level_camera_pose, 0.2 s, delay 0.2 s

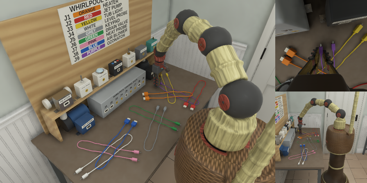R 144 903 1173, 0 100 0, 72 0 70, 14. Base. Camera 1777, 0 64 77, 100 1 0
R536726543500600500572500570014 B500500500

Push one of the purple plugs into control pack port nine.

R529713539500600500566500575000
